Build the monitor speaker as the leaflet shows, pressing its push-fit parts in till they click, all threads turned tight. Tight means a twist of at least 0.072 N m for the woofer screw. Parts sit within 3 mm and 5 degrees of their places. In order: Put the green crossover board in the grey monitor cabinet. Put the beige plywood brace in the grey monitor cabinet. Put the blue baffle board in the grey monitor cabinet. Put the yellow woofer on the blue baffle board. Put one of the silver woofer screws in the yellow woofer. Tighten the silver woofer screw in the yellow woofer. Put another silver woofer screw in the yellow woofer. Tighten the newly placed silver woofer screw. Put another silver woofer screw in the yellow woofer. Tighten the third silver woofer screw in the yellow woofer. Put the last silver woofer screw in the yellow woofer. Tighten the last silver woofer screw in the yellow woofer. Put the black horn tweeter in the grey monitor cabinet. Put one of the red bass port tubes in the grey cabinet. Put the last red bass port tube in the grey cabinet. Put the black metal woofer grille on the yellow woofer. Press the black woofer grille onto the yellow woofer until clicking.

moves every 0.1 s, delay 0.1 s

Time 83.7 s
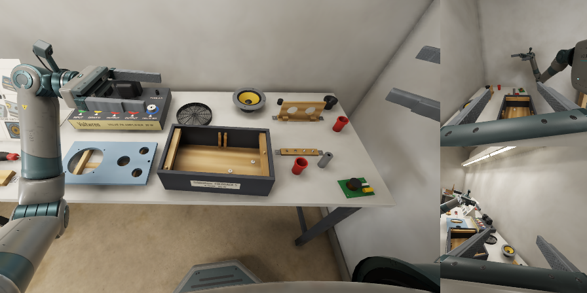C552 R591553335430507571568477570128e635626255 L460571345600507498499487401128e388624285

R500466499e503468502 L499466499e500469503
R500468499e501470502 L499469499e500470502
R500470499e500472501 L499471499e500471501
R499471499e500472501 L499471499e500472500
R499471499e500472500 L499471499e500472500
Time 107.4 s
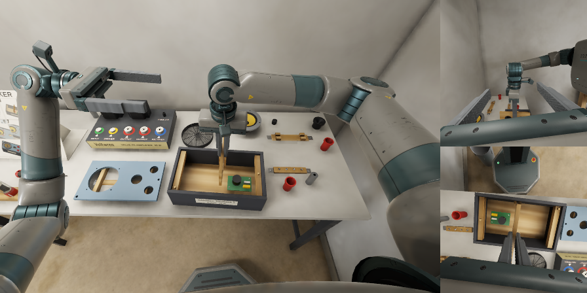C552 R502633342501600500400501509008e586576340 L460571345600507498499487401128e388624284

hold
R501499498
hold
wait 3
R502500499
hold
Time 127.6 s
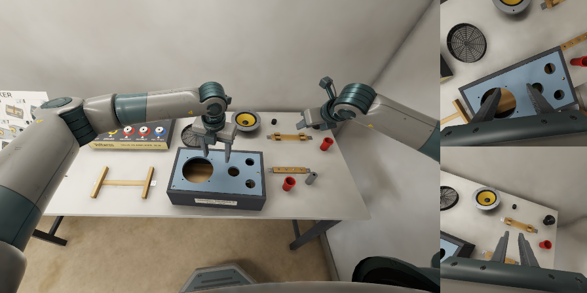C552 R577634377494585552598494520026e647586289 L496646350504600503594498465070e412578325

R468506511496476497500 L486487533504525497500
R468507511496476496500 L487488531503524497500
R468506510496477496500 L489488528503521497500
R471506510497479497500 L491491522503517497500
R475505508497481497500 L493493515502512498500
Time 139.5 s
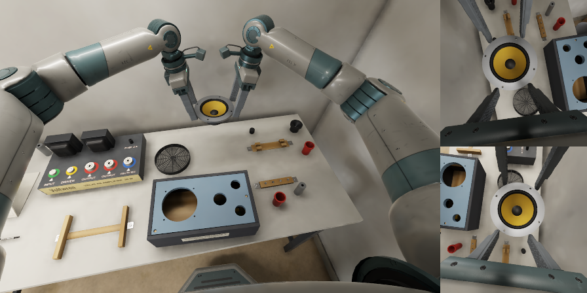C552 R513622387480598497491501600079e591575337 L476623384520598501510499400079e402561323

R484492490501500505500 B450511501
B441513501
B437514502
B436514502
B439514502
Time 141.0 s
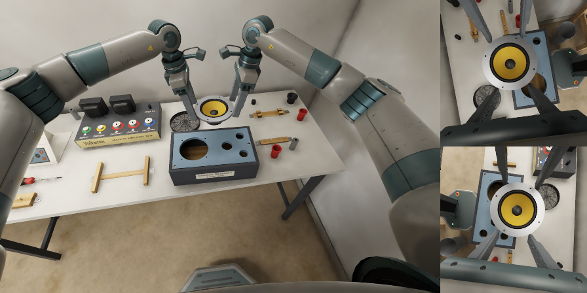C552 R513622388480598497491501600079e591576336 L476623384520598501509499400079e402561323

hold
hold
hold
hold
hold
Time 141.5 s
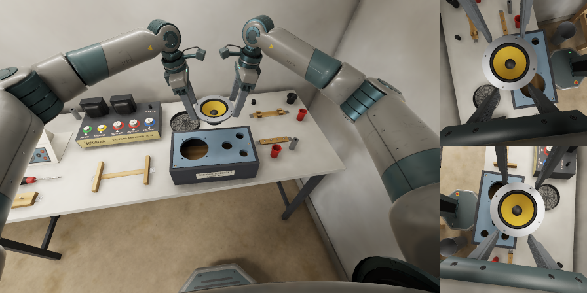C552 R513622388480598498491500600079e591576337 L476622385520598501509500400079e402561324

hold
R483497493 L512495496501501495500
R481499490500502505500 L509498495501502495500
R476504484500504505500 L505502492501504495500
R471507478500507505500 L500507488501507494500
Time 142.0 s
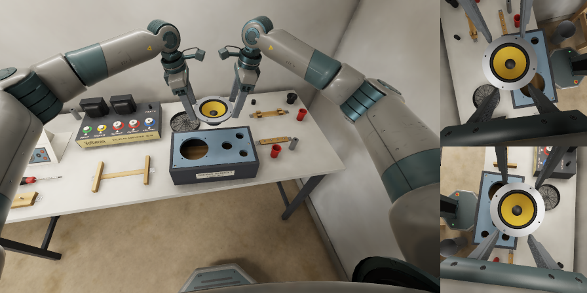C552 R512622387480598498492500600079e591576337 L475623384519598501508500400079e401561324

R466511471500509505500 L495511484501509494500
R461513466500511506500 L491514480500511494500
R459516464501512506500 L488516478500513495500
R458517463501513506500 L488516477500513495500
R458517463501513506500 L488517476500514495500
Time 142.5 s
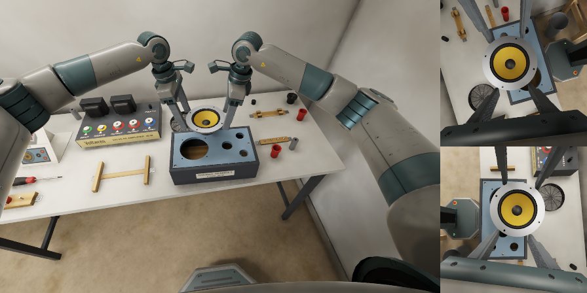C552 R504629377480598501505500600079e590581336 L467629379520598499495500400079e394565320

R458516464501513506500 L489517476499513495500
R460514467501512506500 L491516477499512495500
R463511471501511506500 L494514479499511495500
R469508478501508506500 L499510482498509495500
R474504485501506506500 L505506486
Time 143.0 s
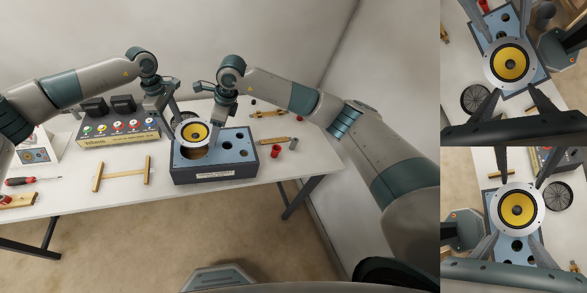C552 R494637364481598504521500598079e586589335 L458636372519598496479500402079e385569315

R480500492 L510502489498504495500
L513500492
hold
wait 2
R487495499502501505500 L516499493499501494500
R488496498502501504500 L517501492499501493500
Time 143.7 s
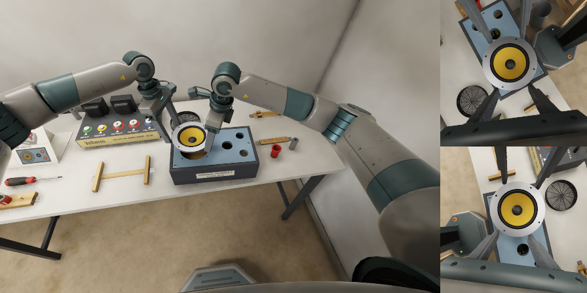C552 R492639361481598504525501597079e584591335 L456638371519598495475500403079e383570313

R489500497502502503500 L517505492498502493500
R489504497 L518509492498502492500
R489510498 L517514492
R488515499502501504500 L517518493
R488518500 L516521493
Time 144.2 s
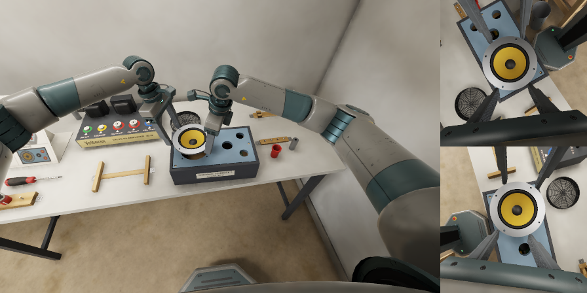C552 R492641360483599504526500596079e583592334 L456641370521597494474500403079e383573312

R488520501 L516523494
R487517501 L516519494
R488512501 L516514494
R488505501 L516507494
hold
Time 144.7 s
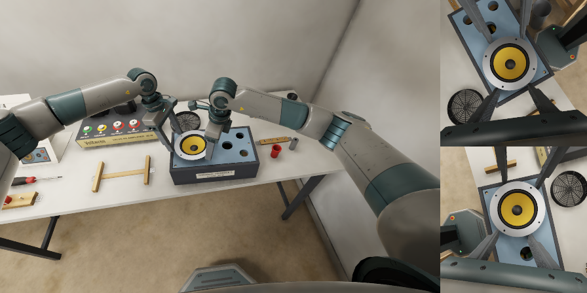C552 R492650360485599504527500596079e583596333 L456650370522597494474500404079e383577312

hold
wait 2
R487495501502500506500
R488496501 L516497495
R488497502 L516498495
R488498502 L516499495498501495500
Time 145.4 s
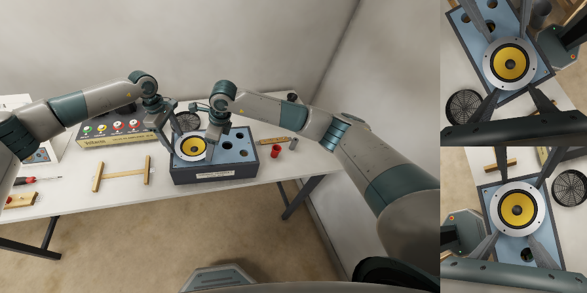C552 R492651360484599504526500596079e583597332 L456652370522597494474500404079e384578311

R488498502501500506500 L516499495
L516499494
hold
hold
R488495501 L515498494
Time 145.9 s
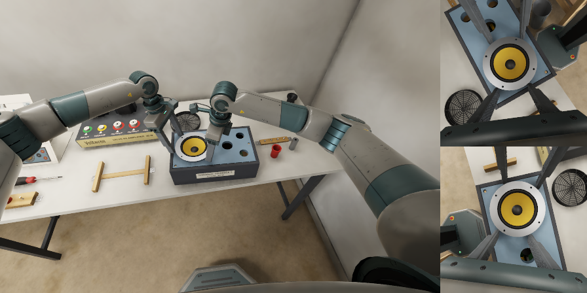C552 R492652360484599503526501596079e583598332 L457652370522597493474499403079e384579312

R489495500 L514498495499501496500
R490495500502501505500 L512498495
R492494500501500504500 L510498496499501497500
R494494500501500503500 L507498496
R496495499501500502500 L505498497499500498500
R498495499501500502500 L502498498
R500495498 L499498498
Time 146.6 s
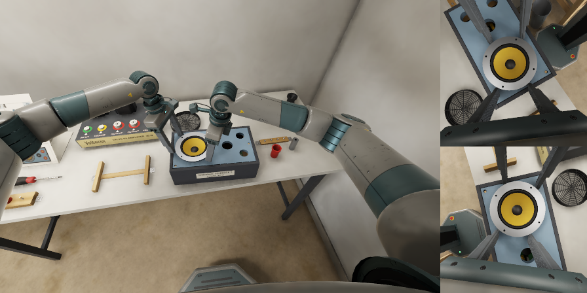C552 R492652360484599503527501596079e583598332 L457652370521597493474499404079e384578312

R503494498 L496497499
R506492497 L494494500
R509489496500500502500 L491489501499500498500
R510485496500500503500 L490484502499500498500
R509484497501500503500 L492484502499500497500
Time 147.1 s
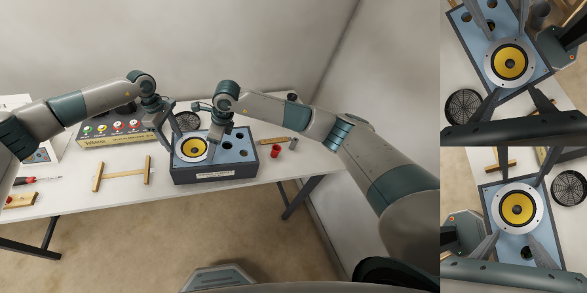C552 R493650360482598504527501596078e586597332 L455651370523597493474499404078e383578312

R507486498501500503500 L494486501
L497491500
R502494498 L498494499
hold
hold
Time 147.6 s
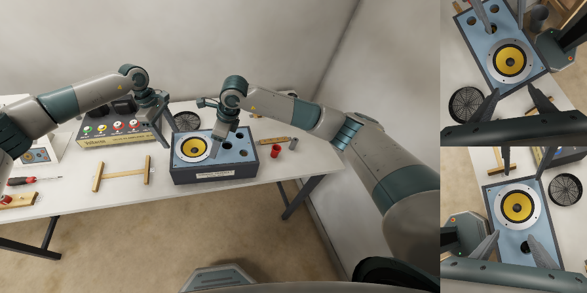C552 R496646359479598505526501596078e590596331 L453647371526596492473499404078e381576311

R500499499
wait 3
L501499499
hold
hold
L501499499
R501499499500500500460
R503497501500500500460 L500498499500499500500
R507493503500498499460 L497498498501497499500
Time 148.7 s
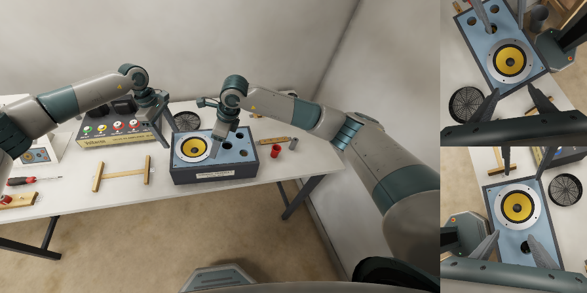C552 R496646359479598505526501596076e590596331 L453647371526596492473499404078e381576311

R516486509501496498477 L493497497501493499500
R525479514501492497500 L488496495502489498500
R537473521502489496500 L483495493503483498500
R546470526501486495500 L478494492503479497500
R553471531502484494500 L475493491503477497500
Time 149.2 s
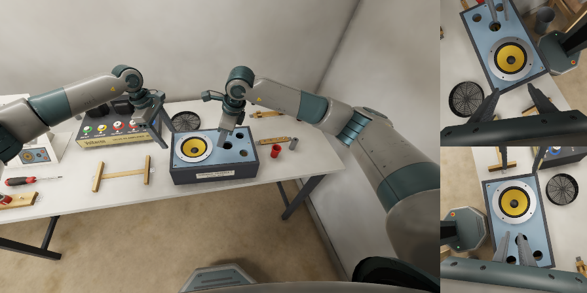C552 R502641363481598504520499598022e593591332 L449646370528596496484501401078e376576307

R557476533501482493500 L474493491503476497500
R559485535501481493500 L473493491504475497500
R561494536501481493500 L473493491504475497500
R560507535501481493500 L472492491504475497500
R557518533501482494500 L473492491504475496500
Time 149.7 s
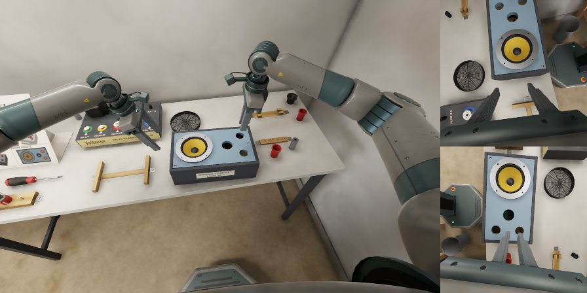C552 R524633377489599502496497600022e604580332 L439644367530595511516506402078e363576295

R552532530500484494500 L472492491503475496500
R546542527500485495500 L472493491503475497500
R540552523500487495500 L472493492504475497500
R535558520500489496500 L472493491504475497500
R531558517501490497500 L471493491504475497500e482496472
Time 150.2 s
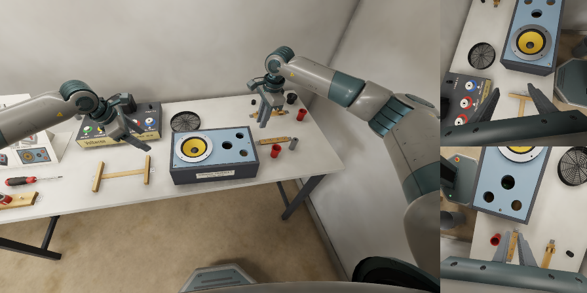C552 R544645389496600500474499597022e608581329 L428641364528593525549509413078e353575283

R527554514501492497500 L471492491503475497500e483495473
R521542511501494498500 L471492491504475497500e484495473
R515530508500496498500 L471493490504475497500e486496474
R509516505 L470493490504475497500
R504507502 L470493490504475496500
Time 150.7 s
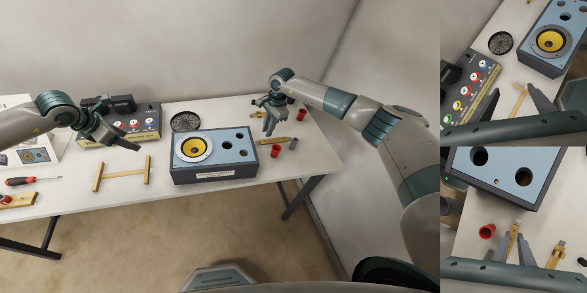C552 R554665395499600500464500593022e607587328 L416639361521590539576510435078e346574271

R501502500501499500500 L470492490504475496500
L470493490503475497500
L470492490503475497500
L470492490503475497500
R501499499 L470493490504475497500
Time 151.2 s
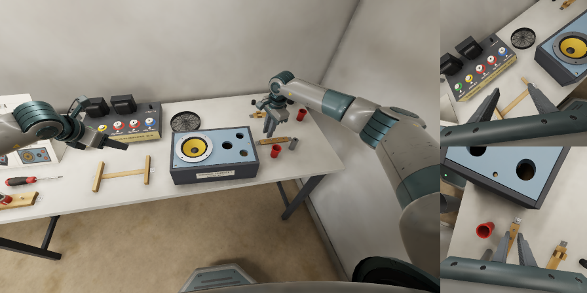C552 R554667396500600500462500593022e606588328 L405636358510587548593508465078e342573261

L470493489504475497500
L470492489504475497500
L469492488504475497500
L469492489504475497500
L469493489504475498500
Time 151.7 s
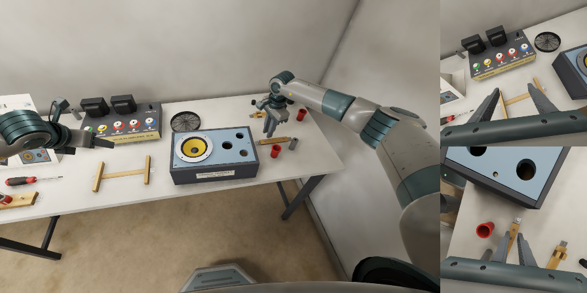C552 R555667396500600500462500593022e606588328 L393634354497584554600505499078e339572253

L472494489503477498500
L475494490503479498500
L481494492502483498500
L487496494502488499500
L492497496
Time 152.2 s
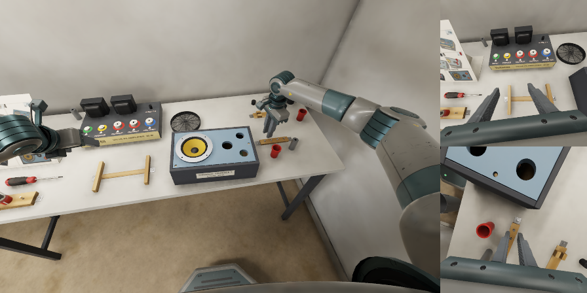C552 R555667396500600500462500593022e606588328 L381632350483582554596500529078e338571249

Le500497502
L499498499500499500500
hold
L501499499
hold
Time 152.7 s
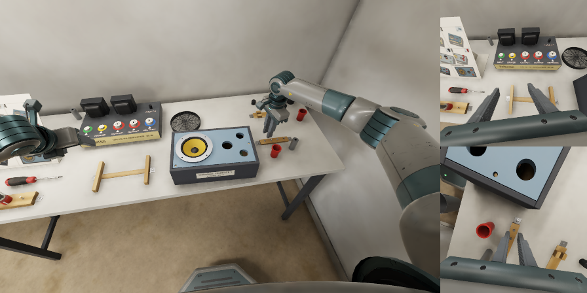C552 R555667396500600500462500593022e606588328 L379631350480582554594500535078e337570249

hold
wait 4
R501504499
R500509499
R500517498
R499523499
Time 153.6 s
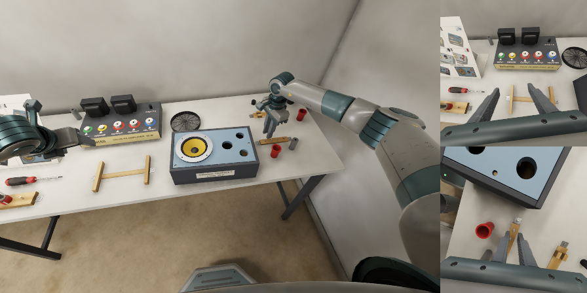C552 R555668396500600500462500593022e606589328 L379631349480582554594500535078e337569249

R499525499
R499524499
R500519499
R500513499
hold
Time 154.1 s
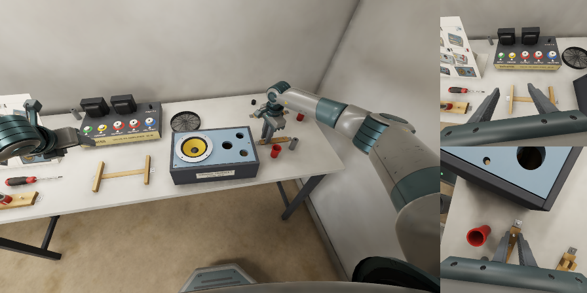C552 R554678395500600500462500593022e604593327 L379631349480582554594500535078e337569249

R500502499
hold
R501500499500500500479
hold
hold
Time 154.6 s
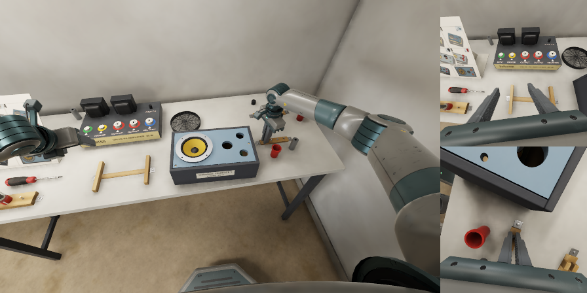C552 R554679396500600500462500593008e603593327 L379631349480582554594500535078e337569249

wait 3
R501498499
R501496499
R501490499
R499483499
R495472497500497500500
R490463494500492500500
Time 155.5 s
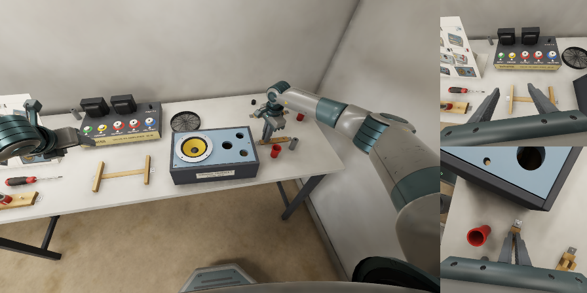C552 R554676395500600500462500593008e604593327 L379631349480582554594500535078e337570249

R482453490500486500500
R475446486500481500500
R468441483499476500500e495479510
R464439481499473500500
R460440480499471500500
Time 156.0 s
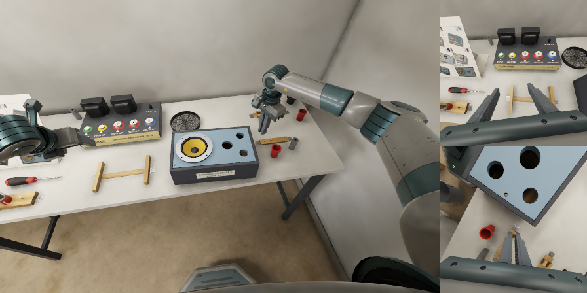C552 R545657391500600501443499582008e605585330 L379631349480582554594500535078e337570249

R458442479500469500500
R455449477500466500500
R451457474499463500500
R445467472499459500500
R441476470499456500500
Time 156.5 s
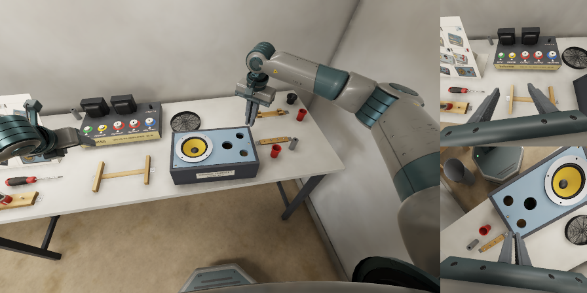C552 R528637383500600500413500549008e600576335 L379631349480582554594500535078e337570249

R437485469500454500500
R436491467500452500500
R435498466500451500500
R434503467500451501500
R434509467500451501500
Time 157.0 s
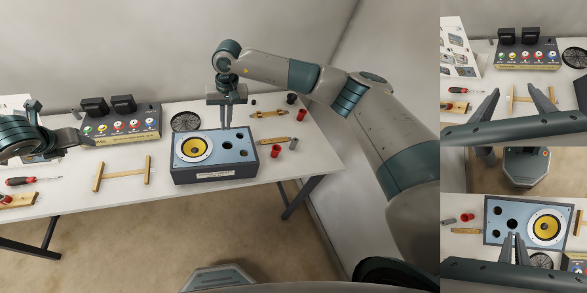C552 R503632371501600500401501487008e584573341 L379631349480582554594500535078e338570249

R435514468500452501500
R437519468500453500500
R440523469500455500500
R445525471500458500500
R451524475500463501500
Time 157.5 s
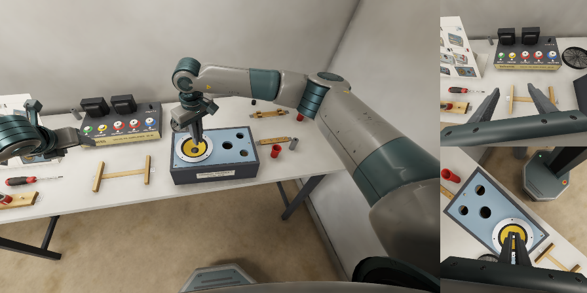C552 R478639359501600500428500430008e563574343 L380631349480582554594500535078e338570249

R461519480500471501500
R473513486500479501500
R485507491
hold
hold
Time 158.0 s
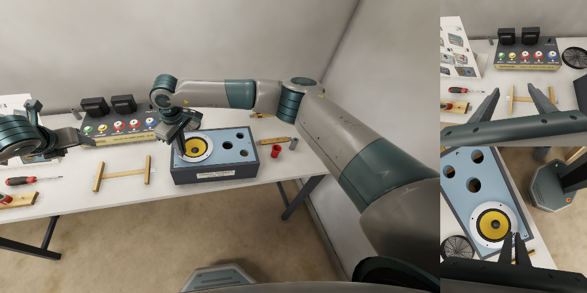C552 R465645353500600500455500411008e550577342 L380631349480582554594500535078e338570249

R501500499500499500500
R501499499
hold
R501499499
R501500499
R501502499
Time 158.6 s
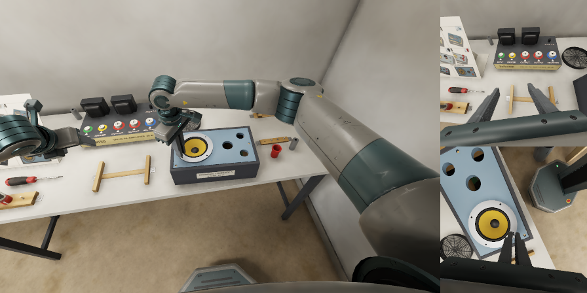C552 R464646352500600500457500410008e549577342 L380631349480582554594500535078e338570249

R501505499
R501508499
R501509499
R501508499e499510497
R501506500e499507498
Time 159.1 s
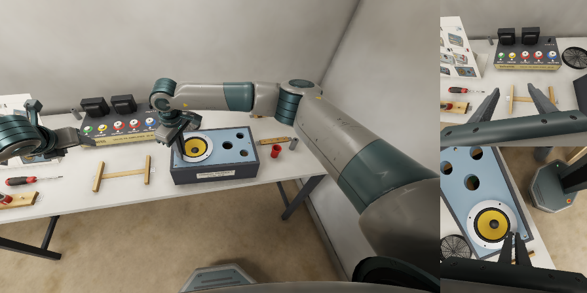C552 R464648352500600500456500410008e549578342 L380631349480582554594500535078e338570249

Re499506498
R501502499
hold
hold
hold
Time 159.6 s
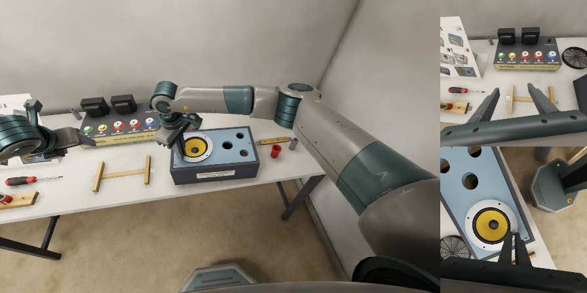C552 R464650352500600500456500410008e549580341 L380631349480582554594500535078e338570249

R501502499
R501504499
R501504499
R501502499501504500500
R501501499501523500500
R501501499500546500500
